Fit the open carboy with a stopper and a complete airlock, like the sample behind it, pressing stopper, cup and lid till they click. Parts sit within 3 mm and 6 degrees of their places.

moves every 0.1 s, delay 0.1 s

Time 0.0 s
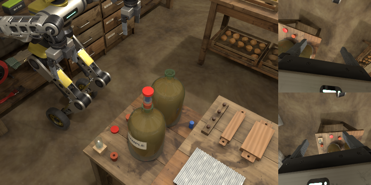C549 R430688449500600500548500587110e359642462 L497689528500600500549500587110e494665593

hold
B502500496
B509500486
B518500473
R500501499 B526499460
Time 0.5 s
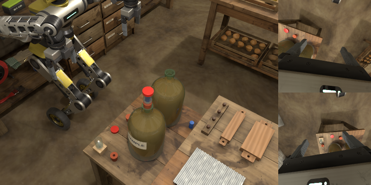C549 R428687446500600500552500585110e358642461 L498689522500600500552500585110e498665587

L500501499 B533498448
L499500498 B540498438
R499501499 B544497430
B547497426
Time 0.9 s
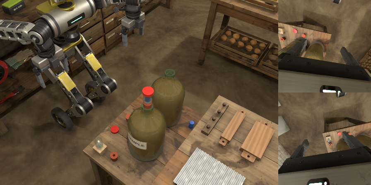C549 R418688432500600500566500575110e352643459 L501689494500600500566500575110e512665558

B548496424
B548497424
B546497427
B542497433
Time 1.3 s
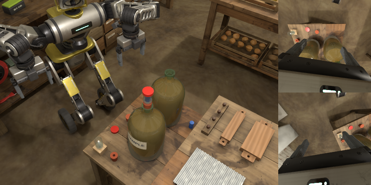C549 R405688418500600500580500561110e346643459 L498689464500600500580500560110e521665529

B537498441
B531499452
R501499501 B523499464
R501499500 L501500501 B514499477
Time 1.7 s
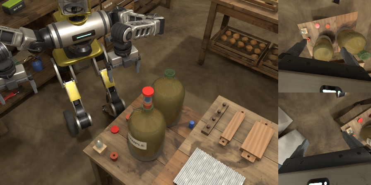C549 R391688409500600500589500546110e339643459 L491689437500600501589500546110e524665493

B506500490
R501499501
L501500501
hold
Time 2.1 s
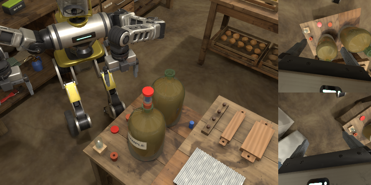C549 R390687408500600500590500544110e339642459 L490689435500600500590500544110e525665490

R500501499 L500500500
hold
R500500500
hold
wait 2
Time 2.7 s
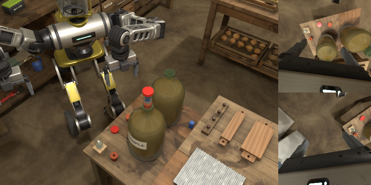C549 R390688408500600500590500544110e339642459 L490689435500600500590500544110e525665490

L497508495499500500485e499499500
L493518489498499499471e497498499
L488531481497499499500e493499495
L484539475496499498485e489504491
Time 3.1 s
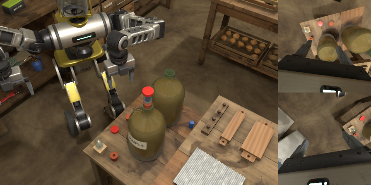C549 R390687408500600500590500544110e339642459 L487697431501600498589500545081e524664489

L482545472495499498500
L481546472494499498500
L481547472494499497500
L482547472493499497500
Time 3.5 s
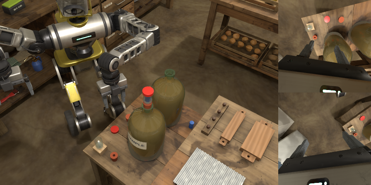C549 R390688408500600500590500544110e339642459 L480716419505599491589500546066e517671483

L484548472492499497500
L487549472491499496500
L490550473491500496500
L494550474490500496500
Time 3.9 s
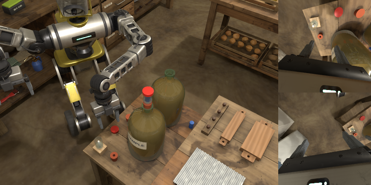C549 R390688408500600500590500544110e339642459 L475734408511598481588499547066e511679479

L500550474490500496500
L503548476490500495500
L505539482492500496500
L504527489494500497500
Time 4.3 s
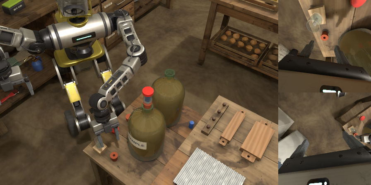C549 R390688408500600500590500544110e339642459 L476755398517593469588499547066e505690475

L503513494496500499500
L501505498
hold
hold
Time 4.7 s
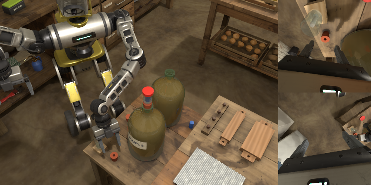C549 R390688408500600500590500544110e339642459 L477760396519592465588500547066e503694475

L501505498
L502512496500500500494
L503522494
L504527492500500500492
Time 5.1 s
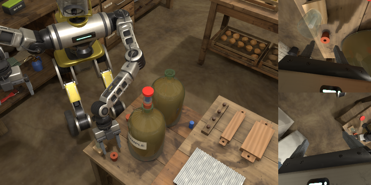C549 R390688408500600500590500544110e339642459 L478765394519592465588500547060e501697475

L504524493
L503516495
L502507497
hold
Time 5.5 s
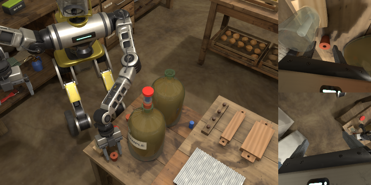C549 R390688408500600500590500544110e339642459 L479772392519592465588500547054e498702475

L500500500
L500500500500500500460
L500500500500500499460
L499500500500500500460
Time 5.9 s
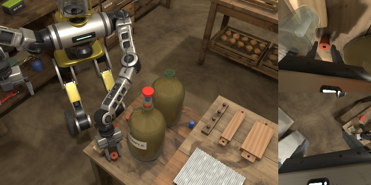C549 R390688408500600500590500544110e339642459 L479772392519592465588500547035e497702475

L499500500500500500490
L500500500500500500490
L500500500500500500490
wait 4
L500490500
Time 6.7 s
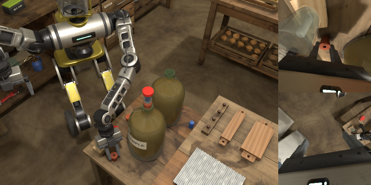C549 R390688408500600500590500544110e339642459 L479772392519592465588500547033e497702475

L499478501
L495463506
L492453511
L493447516
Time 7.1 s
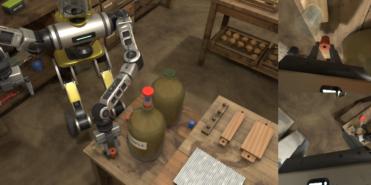C549 R390688408500600500590500544110e339642459 L477758394519592465588500547033e502693475

L497447520
L503448523
L509448523
L514450524
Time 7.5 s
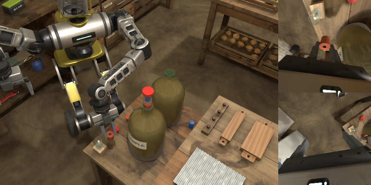C549 R390688408500600500590500544110e339642459 L477739402519591464588500547033e509683477

L518452526
L523454527
L526456527
L529459527
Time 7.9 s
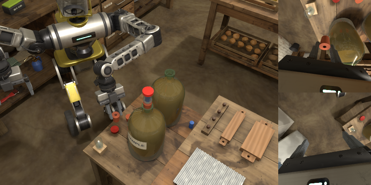C549 R390688408500600500590500544110e339642459 L485718413519591464588500547033e521671485

L532461527
L535464528
L538466528
L539468528
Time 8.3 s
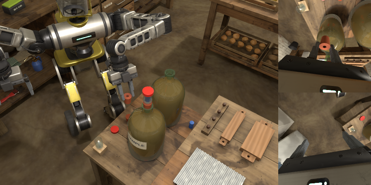C549 R390688408500600500590500544110e339642459 L500700427519591464588500547033e535662501

L541471529
L543474529
L544477529
L544481530
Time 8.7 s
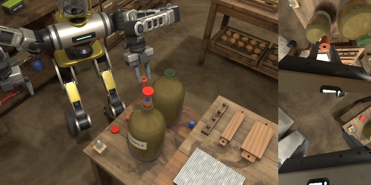C549 R390688408500600500590500544110e339642459 L517689440519592465588500547033e545661516

L545484530500500500500
L546490530
L544496529
L534503523e510508530
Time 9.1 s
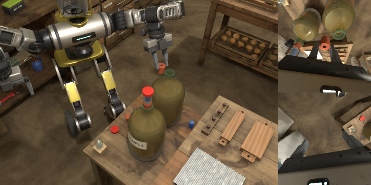C549 R390688408500600500590500544110e339642459 L533685452519592464588500547033e550664529

L522508515
L510507507
hold
hold
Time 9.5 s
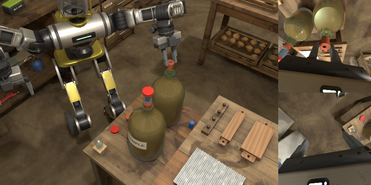C549 R390688408500600500590500544110e339642459 L541687458519592465588500547033e553668539

hold
L501505498
L502510496
L502514497
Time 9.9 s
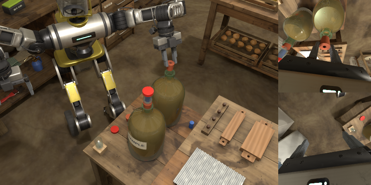C549 R390688408500600500590500544110e339642459 L542689457519592465588500547034e554668538

L501515499
L500515500
L500514500
L500512500501500500500
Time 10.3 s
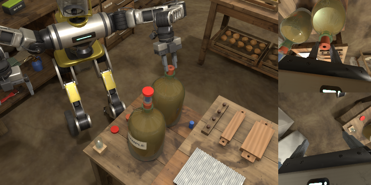C549 R390688408500600500590500544110e339642459 L542694457519592465588500547034e554670539

L500510500502500500500
L500510499503500501500
L500512499
L500514499503500502500
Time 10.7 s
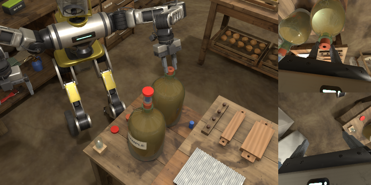C549 R389687409500600500590500544110e339642459 L542696457519592466588499547035e554671539

L500514499
L501512499
L501510499502500501500
L500506499501500500500
L500502499499500500500
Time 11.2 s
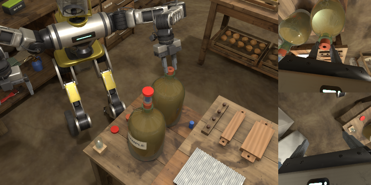C549 R389688409500600500590500544110e339642459 L542696457519592466588499547035e554671539

L500499499
L500498500499500500500
L500497500
hold
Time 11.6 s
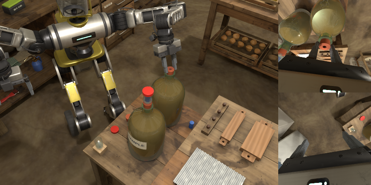C549 R390688408500600500590500544110e339642459 L542696457519592465588500547035e554672539

hold
L500500500500500500500
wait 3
L500499500500500500519
L500498500
L500498500499500500500
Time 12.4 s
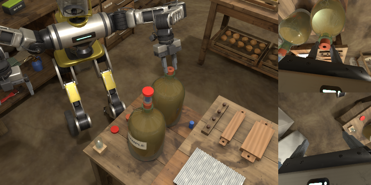C549 R390688408500600500590500544110e339642459 L542696457519592465588500547054e554671539

hold
hold
hold
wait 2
L496499508500500500504
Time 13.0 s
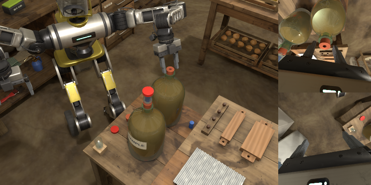C549 R390688408500600500590500544110e339642459 L542696457519592465588500547054e555672540

L490498516500500500508
L478500519
L466505516500500500504
L456511507
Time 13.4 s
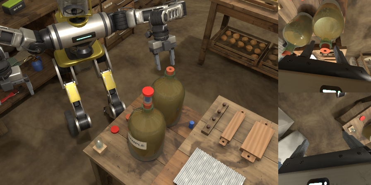C549 R390688408500600500590500544110e339642459 L535696463519591464588500547066e555672542

L452515496
L452519487e491490466
L454520481e487490460
L456520477e484492457
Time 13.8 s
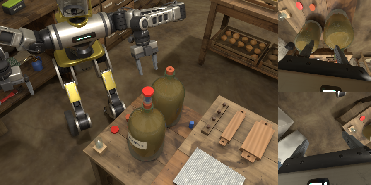C549 R390688408500600500590500544110e339642459 L516703460520591465588499548066e553669533

L457521474
L459522472499500500500
L461523471
L462523470498500500500
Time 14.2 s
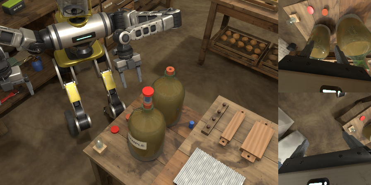C549 R390688408500600500590500544110e339642459 L496713446520591464588499548066e543667509

L463524469
L464525469498500499500
L465525469
L465526469498500500500
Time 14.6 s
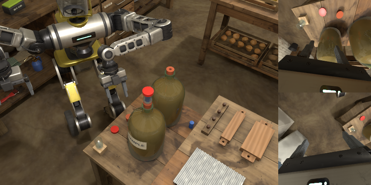C549 R390688408500600500590500544110e339642459 L481723433521590463588499548066e530671492

L466527468498500500500
L467528468498500499500
L467529469498500499500
L469530471498500499500
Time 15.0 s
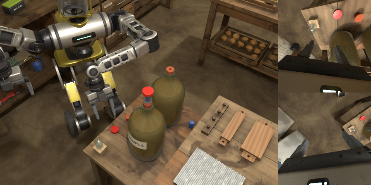C549 R390688408500600500590500544110e339642459 L467735419523589461587499549066e514678480

L472530473498500499500
L480525479498500500500
L489519486498500500500
L497510492
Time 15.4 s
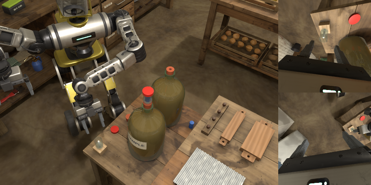C549 R390688408500600500590500544110e339642459 L458746410523588459587500549066e502685475

hold
hold
hold
L502506497
L503514494500500500494
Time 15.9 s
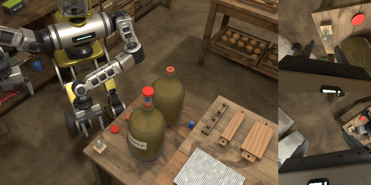C549 R390688408500600500590500544110e339642459 L458747409523588459587500549066e501685475

L506524491
L508529489499500500490
L506527490
L504519492
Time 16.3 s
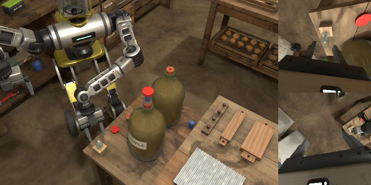C549 R390688408500600500590500544110e339642459 L460756405524588458587500549054e500691474

L502509496
hold
hold
L500499500500500500460
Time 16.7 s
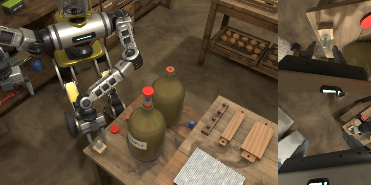C549 R390688408500600500590500544110e339642459 L461761404523588458587500549054e499694474

L500500500500500500460
L500500500500500500460
L500500500500500500490
L500500500500500500490
L500500500500500500490
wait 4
L500490500
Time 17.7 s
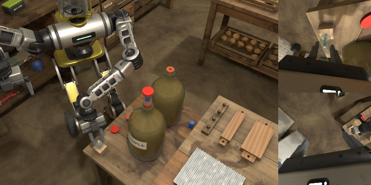C549 R390688408500600500590500544110e339642459 L461761403523588458587500549035e500694474

L500478500
L501462500501499500500
L502452501502497501500
L510448506504492502500
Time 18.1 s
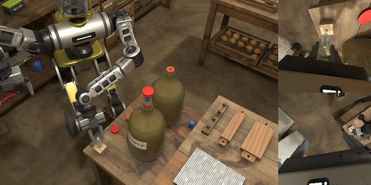C549 R390688408500600500590500544110e339642459 L462752403523588458587500549035e501689474

L518450512507487504500
L523452517508485505500
L526453519507485505500
L528454521506486504500
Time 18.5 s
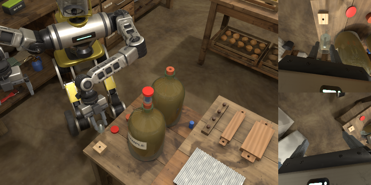C549 R390688408500600500590500544110e339642459 L468731408524592469578500563035e505677476

L529455522505487504500
L528455522504488503500
L529455522503489503500
L529456523502490502500e518474519
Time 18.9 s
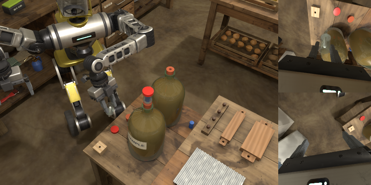C549 R390688408500600500590500544110e339642459 L479711418523595480565500576035e514668482

L530457523502490502500e516469523
L530457523502492501500e513465527
L531457523501493500500e511464530
L532458523500494499500e510466532
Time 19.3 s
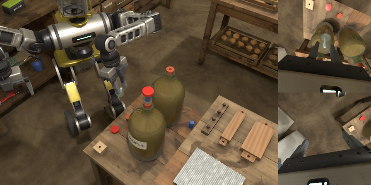C549 R390688408500600500590500544110e339642459 L491692428523596485554500584035e521655492

L533459523499495499500e509470533
L535461523499496498500e507473534
L537462523499496497500e506476534
L540465523498497496500e508481533
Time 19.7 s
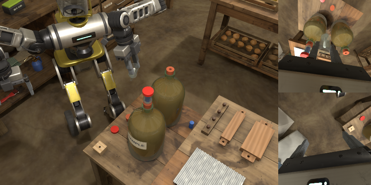C549 R390688408500600500590500544110e339642459 L505675438525596486548500588035e524642507

L544470523498499495500e509485534
L548478522497500495500e512491535
L550486521497500494500e517499533
L550502519497501493500e524509531
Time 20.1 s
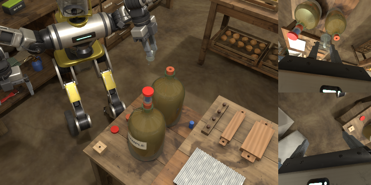C549 R390688408500600500590500544110e339642459 L523662449532593484546500589035e528636522

L545516516496502493500e527515529
L532522511496502494500
L517520506497502495500
L507513502
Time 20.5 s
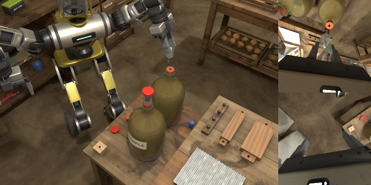C549 R390687408500600500590500544110e339642459 L542668457541589477548501588035e539642535

hold
hold
hold
hold
L499508501500500499500
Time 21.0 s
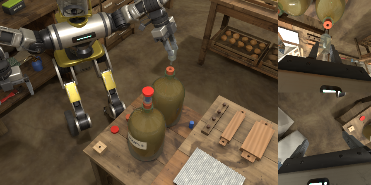C549 R390688408500600500590500544110e339642459 L543670457542588477549500587035e539643536

L499516502
L499519501
L500516500
L500514500
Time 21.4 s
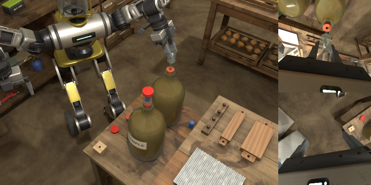C549 R390688408500600500590500544110e339642459 L543676457543587477548500587035e541645537

L500513501
L500513501
L500512500
L500510499501500500500
